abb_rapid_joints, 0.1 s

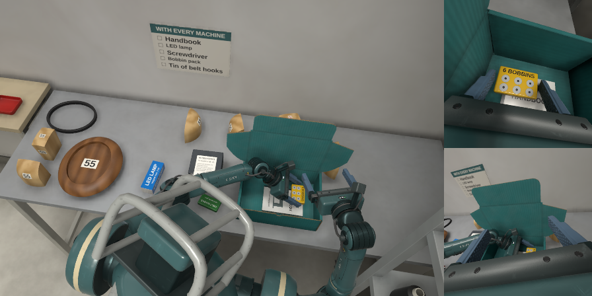R joints 25 30 24 137 -118 90 1, 445 -279 1144, 87 41 -27, 43 -90 1, 110. L joints 63 -13 -71 41 -91 44 -45, 543 -239 849, 11 -76 -64, -99 -15 1, 83. Torso joints 369. Base. Camera -124 -139 1964, 56 17 -81, 30 -95 2
T_ROB_R: MoveAbsJ [25.1,30.5,23.9,137.3,-118.2,90.1,0.6], vmax, fine, tool0;
T_ROB_R: g_MoveTo 110.0;
T_ROB_L: MoveAbsJ [63.4,-12.8,-71.5,41.2,-91.1,44.5,-45.4], vmax, fine, tool0;
T_ROB_L: g_MoveTo 83.4;
Set_torso [368.7];
Set_base [0.0,0.0,0.0];

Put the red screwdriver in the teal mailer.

T_ROB_L: MoveAbsJ [63.5,-12.8,-71.5,41.2,-91.1,44.5,-45.3], vmax, fine, tool0;
T_ROB_L: g_MoveTo 89.3;
